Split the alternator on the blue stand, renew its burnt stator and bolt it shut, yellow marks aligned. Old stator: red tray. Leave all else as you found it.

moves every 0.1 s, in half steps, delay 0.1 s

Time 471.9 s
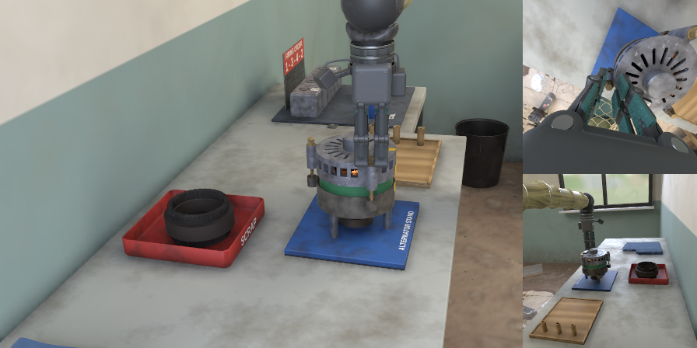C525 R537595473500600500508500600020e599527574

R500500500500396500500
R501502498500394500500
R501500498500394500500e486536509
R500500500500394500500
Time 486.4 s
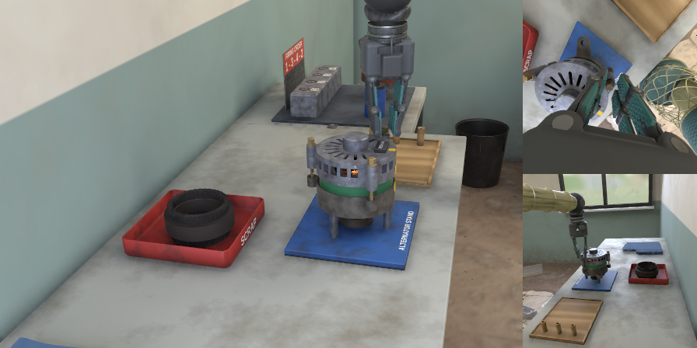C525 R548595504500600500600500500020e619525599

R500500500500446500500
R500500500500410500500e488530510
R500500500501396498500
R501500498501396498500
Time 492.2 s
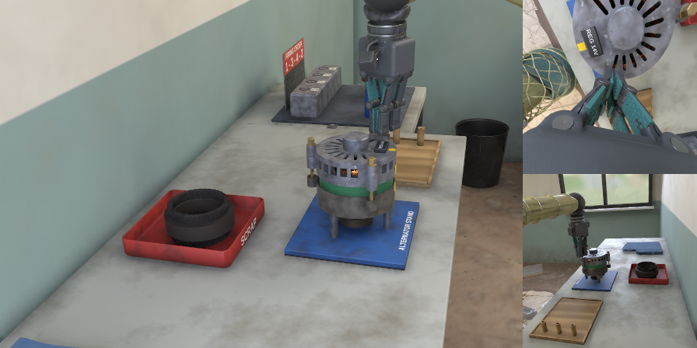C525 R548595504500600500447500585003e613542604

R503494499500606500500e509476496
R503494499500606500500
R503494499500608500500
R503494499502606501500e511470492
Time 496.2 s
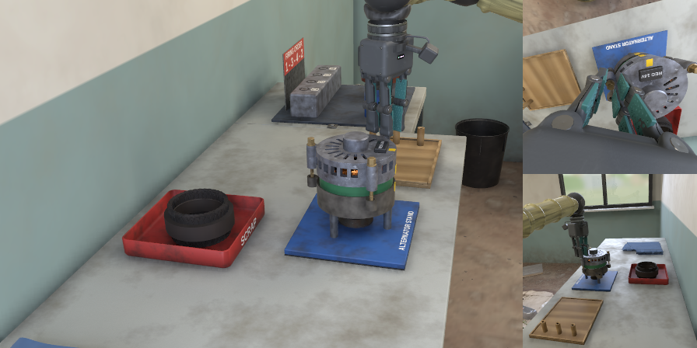C525 R548595504500600500433500426020e611551605

R500500500500400500500
R500498500500400500500
R501500498500398500500e492520498
R501502498501406498500
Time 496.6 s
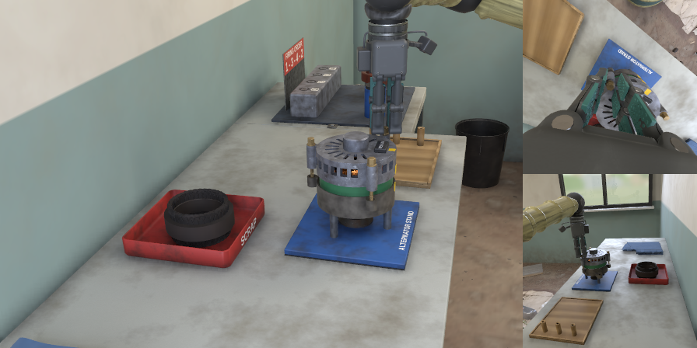C525 R548595504500600500494500400020e609555605

R500500500500426500500
R500498500500450500500
R501498498500476500500
hold
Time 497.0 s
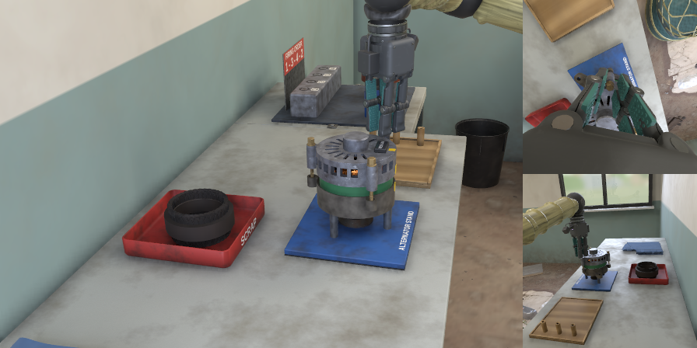C525 R548595504500600500550500414020e609558605

hold
R500500500502500501480
hold
hold
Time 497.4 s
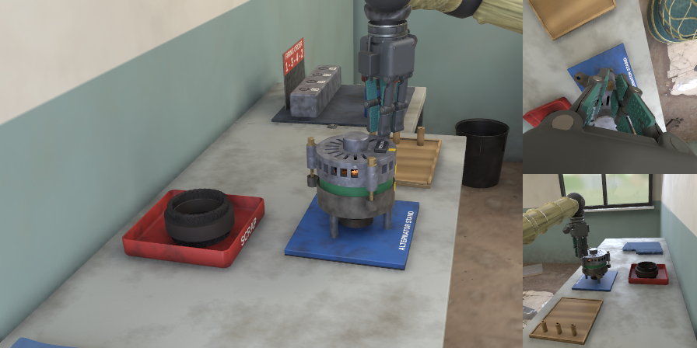C525 R548595504500600500551500414007e608558605

hold
R503498499500506500500
R503498499500540500500
R503498499500578500500e504492502
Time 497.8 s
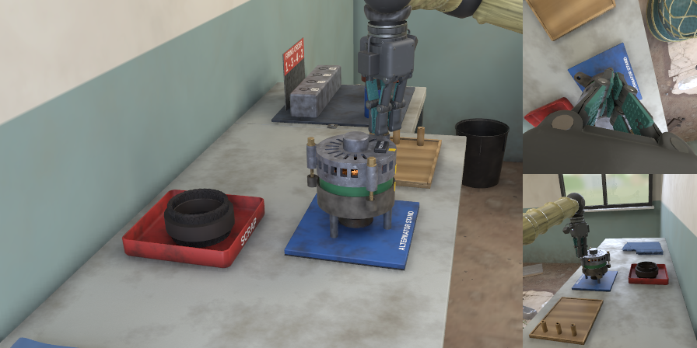C525 R548595504500600500546500411003e608558605

R503498499500596500500
R503498499500600500500
R503498499500602500500
R503498499500602500500e504488500
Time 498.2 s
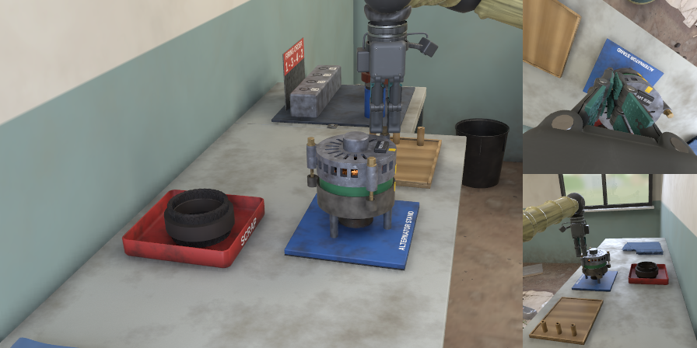C525 R548595504500600500477500403003e609555605

R503498499500602500500
R503498499500606500500
R503498499500606500500
R503498499500606500500e507482499
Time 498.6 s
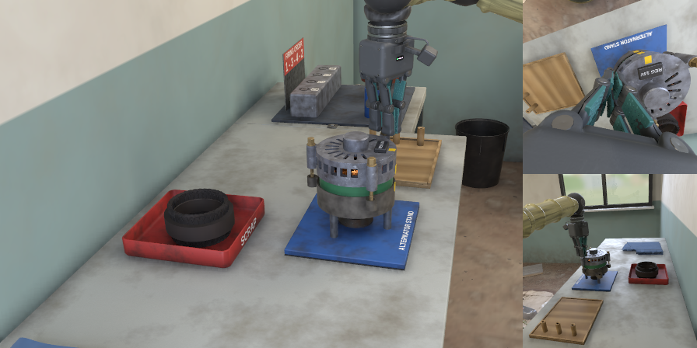C525 R548595504500600500421500438003e610551605

R503498499500606500500
R503498499500608500500
R503498499500608500500e507480499
R503498499500608500500
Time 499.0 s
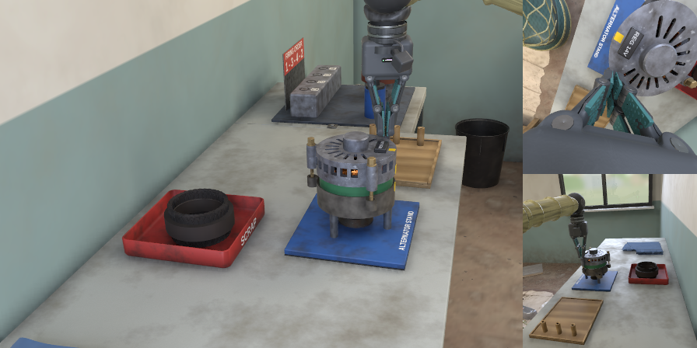C525 R548595504500600500403500523003e612547604

R503498499500606500500
R503498499500606500500e508480497
R503498499500606500500
R503498499500608500500
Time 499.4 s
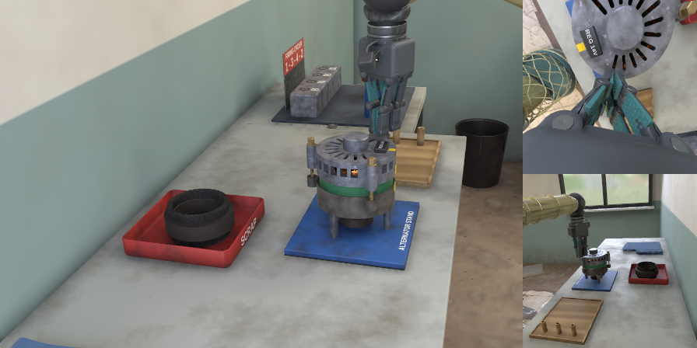C525 R548595504500600500448500586003e613542604

R503498499500608500500e510476498
R503498499500608500500
R503498499500606500500
R503498499500608500500e508476493
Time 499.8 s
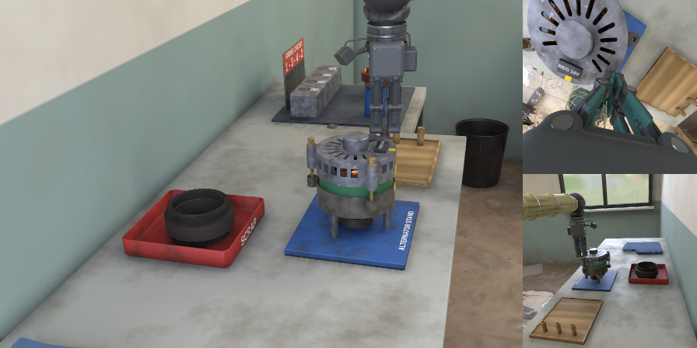C525 R548595504500600500525500597003e615537603

R503498499500608500500
R503498499500606500500
R501498498502606501500e508470489
R501498498501598498500
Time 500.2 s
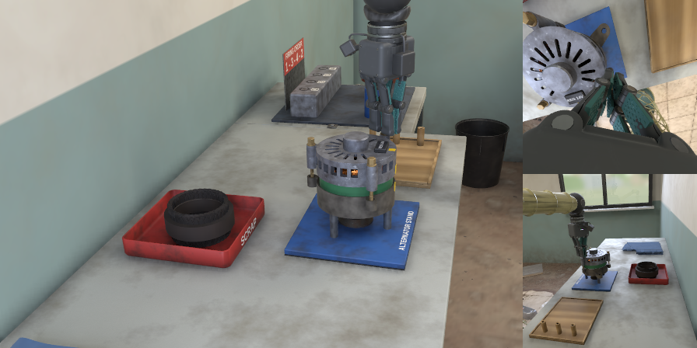C525 R548595504500600500581500558003e617531601

R501498498500578500500
R503498499500552500500
R503498499500526500500
hold
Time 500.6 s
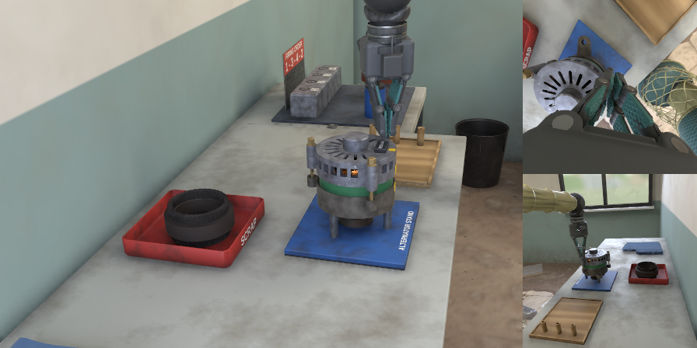C525 R548595504500600500600500504003e619526600

hold
R501498498500498500514
hold
hold
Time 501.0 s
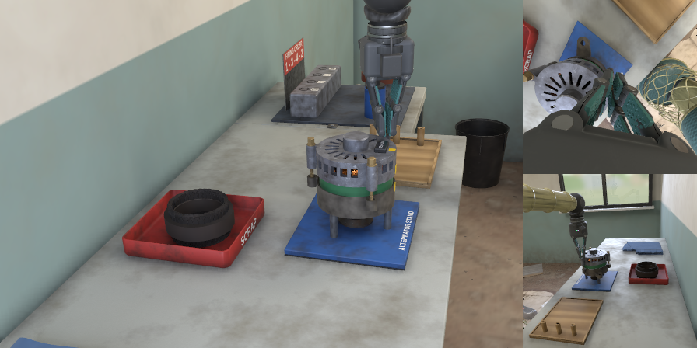C525 R548595504500600500600500500013e619526600

hold
R500500500501496498500
R500500500500460500500
R501500498500418500500e490528511
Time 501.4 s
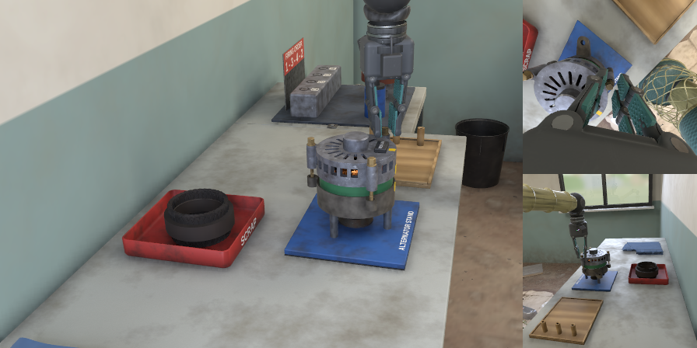C525 R548595504500600500600500506020e619526599

R502500501500398500500
R500500500500394500500
R501500498500394500500e489530508
R501500498500396500500
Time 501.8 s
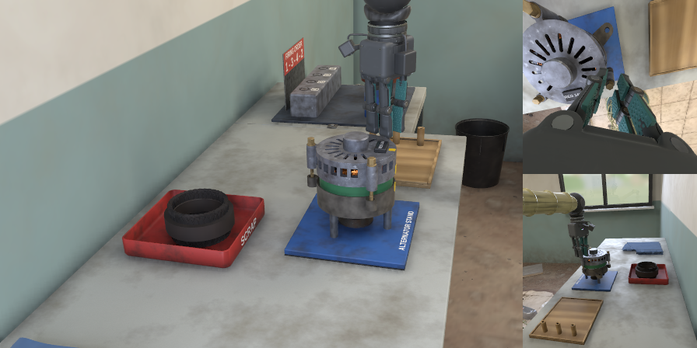C525 R548595504500600500569500572020e617532601

R500500500500394500500
R500500500500394500500e490528506
R501500498500396500500
R500500500500396500500
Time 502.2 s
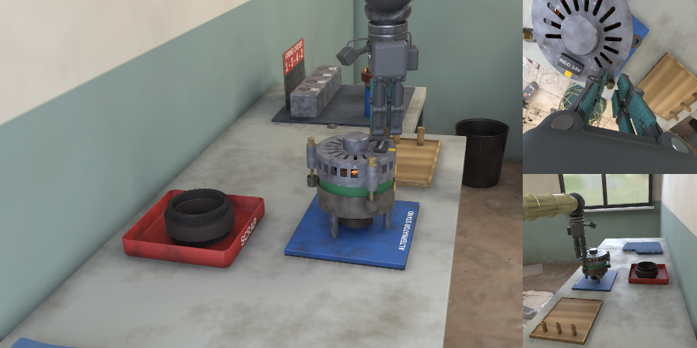C525 R548595504500600500496500600020e615538603

R500500500500394500500e491524504
R501498498500394500500
R500500500500394500500
R500500500500394500500e492524503
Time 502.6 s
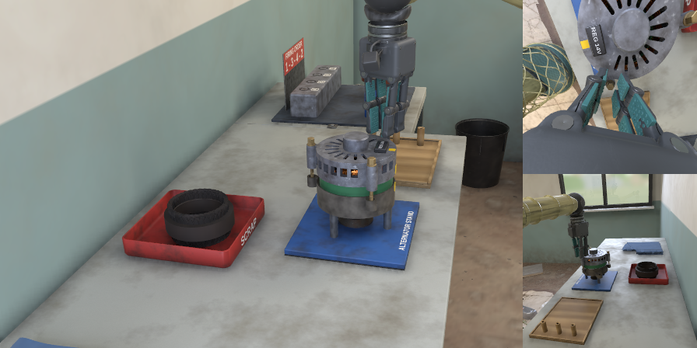C525 R548595504500600500426500567020e613543604

R501500498500394500500
R501500498500396500500
R500500500500396500500e491522500
R500500500502394501500
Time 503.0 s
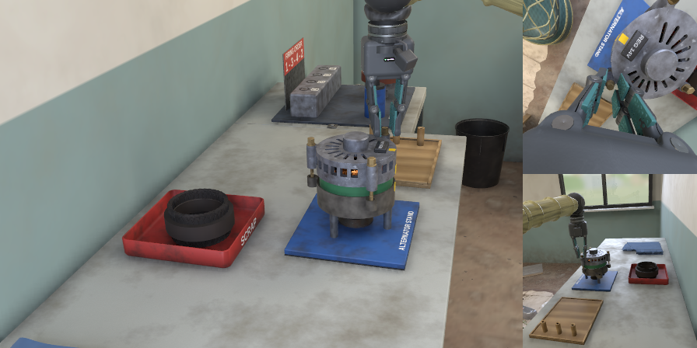C525 R548595504500600500400500495020e612547605

R500500500500394500500
R501500498501396498500e491522500
R501498498500398500500
R501500498500400500500
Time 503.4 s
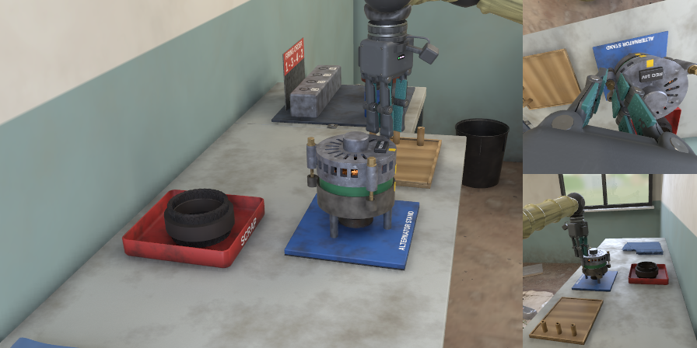C525 R548595504500600500427500432020e610552605

R500500500500400500500
R501500498500400500500e492520498
R501500498500400500500
R500500500500408500500
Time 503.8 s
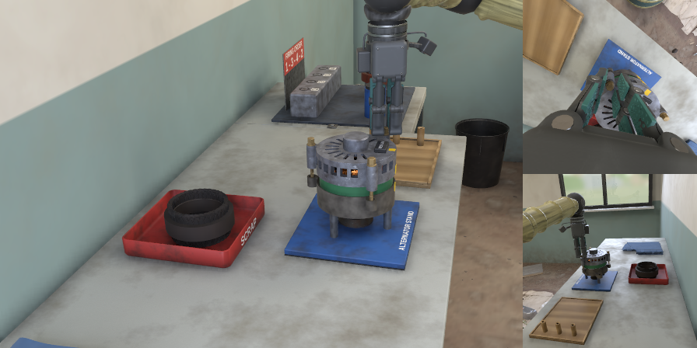C525 R548595504500600500504500400020e609556605

R500498500502426501500
R501500498502448501500
R501500498500476500500
hold
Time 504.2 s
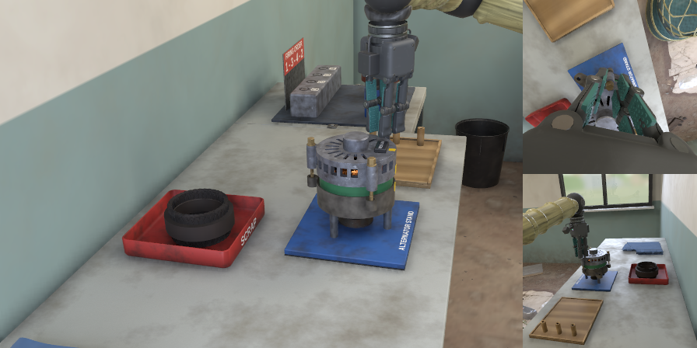C525 R548595504500600500550500413020e608558605

R500498500500500500500
R501498498500500500480
hold
hold
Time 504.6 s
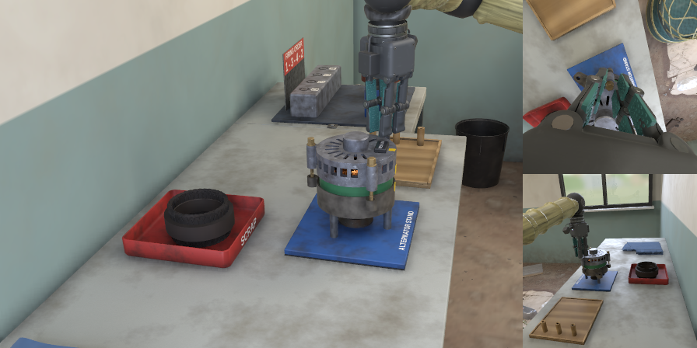C525 R548595504500600500551500414015e608558605

hold
R503500499500504500500
R503500499500538500500e500500500
R503500499500578500500
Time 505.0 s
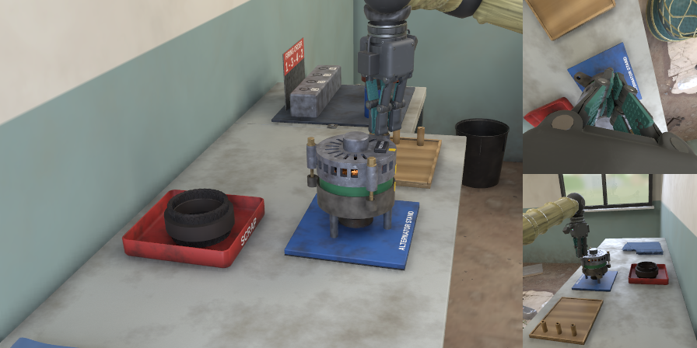C525 R548595504500600500547500411003e608558605

R503500499500598500500
R503500499501602498500e504486500
R503500499501602498500
R503500499500602500500
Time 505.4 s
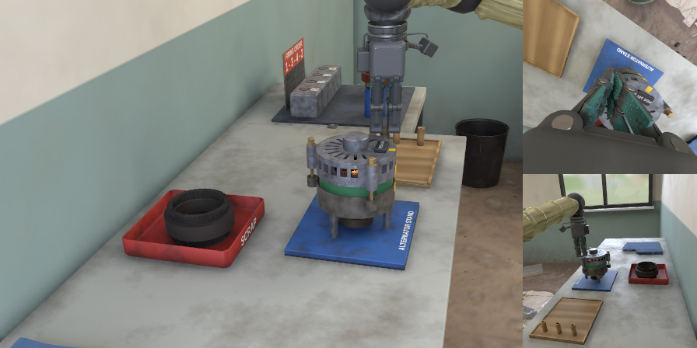C525 R548595504500600500477500403003e609556605

R503500499500602500500e506484501
R503500499500604500500
R503500499500606500500
R503500499500606500500e505484498
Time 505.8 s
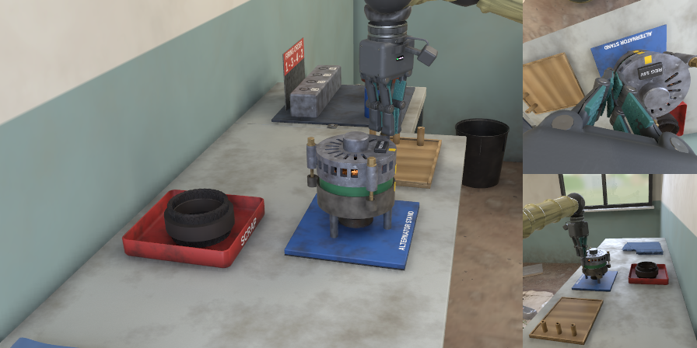C525 R548595504500600500421500438003e610552605

R503500499500606500500
R503500499500608500500
R503500499500608500500
R503500499498606499500e507482499
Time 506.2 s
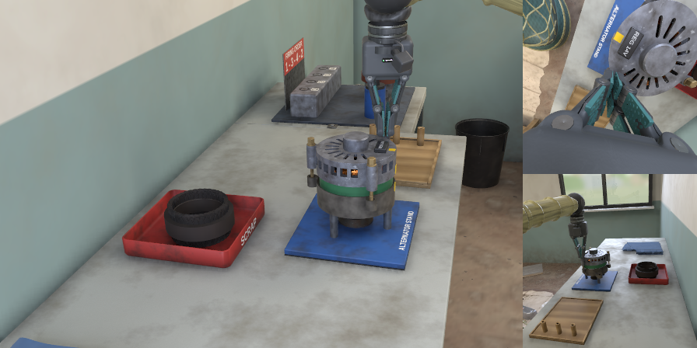C525 R548595504500600500403500523003e612547605

R503500499498606499500
R503500499500606500500e506480497
R503500499500608500500
R503500499500608500500
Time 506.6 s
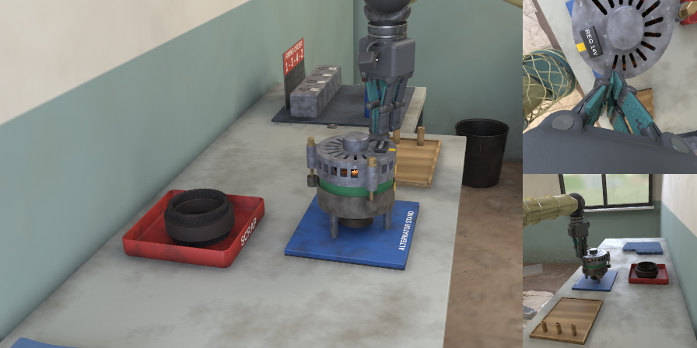C525 R548595504500600500448500585003e613543604

R503500499500606500500e507478495
R503500499500606500500
R503500499500606500500
R503500499500608500500e508476493
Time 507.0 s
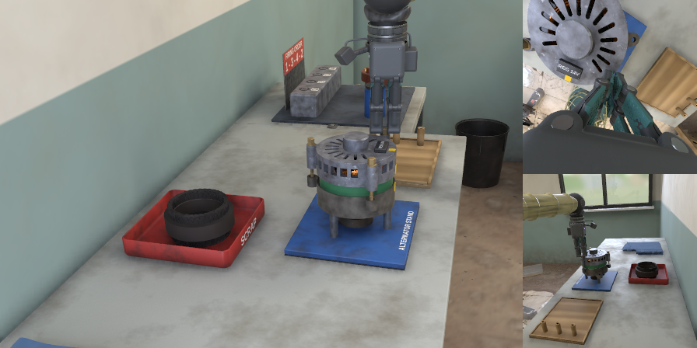C525 R548595504500600500515500599003e615538603

R501500498500606500500
R501500498500606500500
R503500499500606500500e509472491
R503500499500598500500
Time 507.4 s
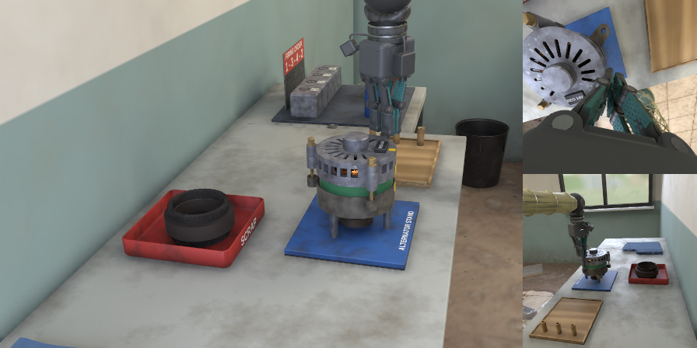C525 R548595504500600500587500550003e617531601

R503500499500578500500
R501500498501552498500
R501500498501524498500
R501500498500506500500
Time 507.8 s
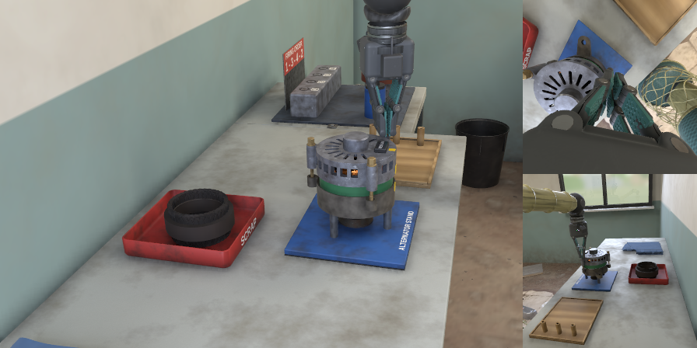C525 R548595504500600500600500503003e619527599

hold
hold
R503500499500500500514
hold
hold
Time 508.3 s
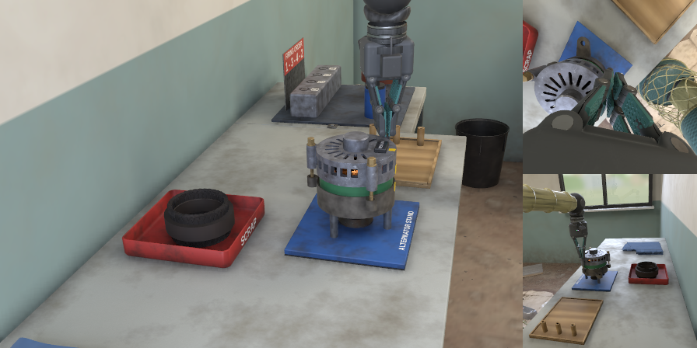C525 R548595504500600500600500500004e619526599

hold
R498500499500480500500e495512504
R498500499500438500500
R500500500500406500500
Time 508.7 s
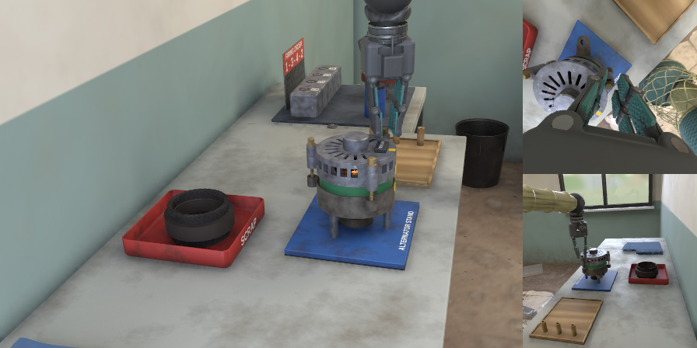C525 R548595504500600500600500506020e619527600

R501500498500396500500e490530511
R501500498500396500500
R500500500500394500500
R500498500500394500500e491530509
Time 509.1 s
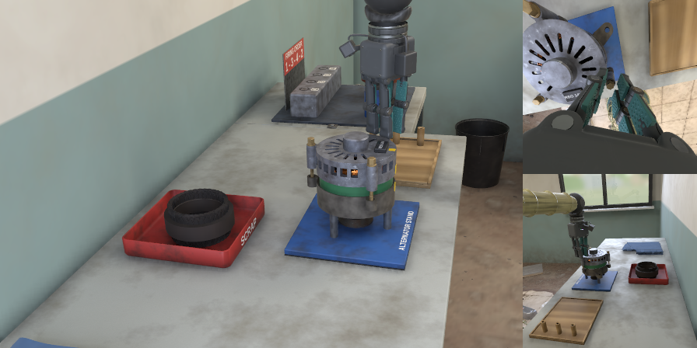C525 R548596504500600500569500572020e617533602

R501500498501394498500
R500502500501394498500
R500500500500394500500
R501498498500394500500e492528507
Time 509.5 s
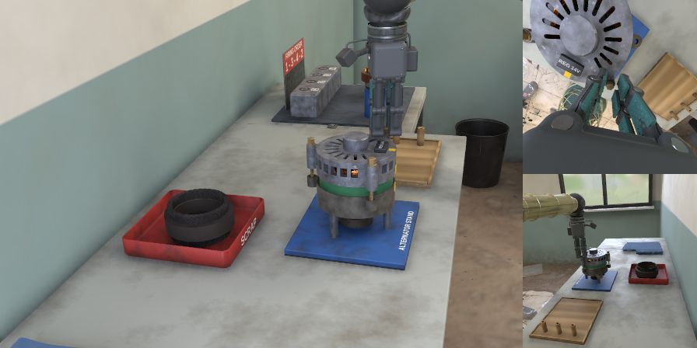C525 R548596504500600500496500600020e615539603

R500500500500394500500
R500500500500396500500
R502498501500396500500
R501500498500396500500e491526504
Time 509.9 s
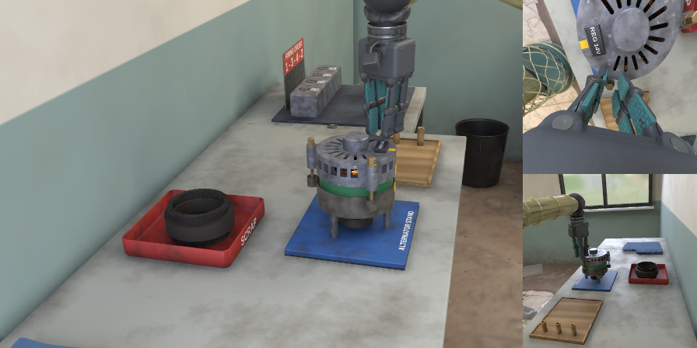C525 R548595504500600500426500567020e613544604

R499502497501394498500
R500502500501394498500
R501498498500394500500
R501498498500396500500e494524503
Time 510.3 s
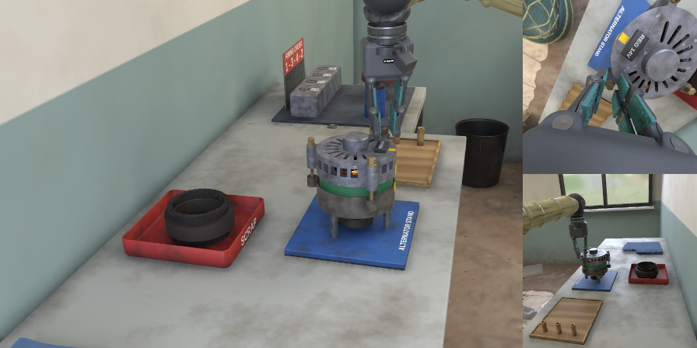C525 R548596504500600500400500494020e611548605

R501500498500396500500
R500500500500398500500
R500498500500400500500
R501500498500398500500e493520501
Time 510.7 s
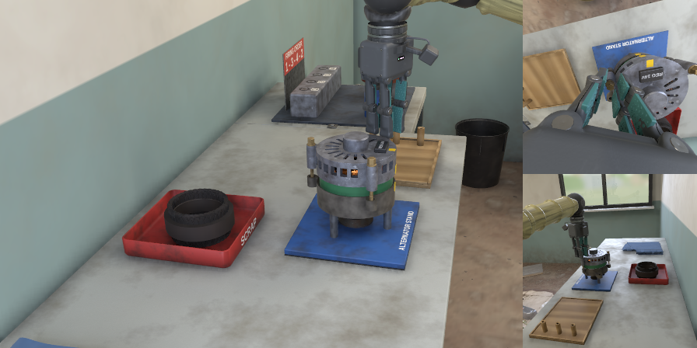C525 R548595504500600500434500425020e610553605

R501500498500398500500
R500500500500400500500
R500500500500404500500e494518499
R501500498500416500500
